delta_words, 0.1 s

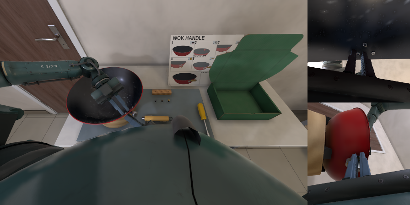R -102 399 205, -78 -45 44, 6 -75 -66, 7. L -117 379 227, 61 52 -59, 77 -23 60, 13. Base. Head 12 55. Camera 1364, 0 82 57, 100 0 0

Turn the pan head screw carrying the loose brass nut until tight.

R left 1 close 7 L left 1 down 1 tipnear 18 ccw 15 tipleft 18 B500500500
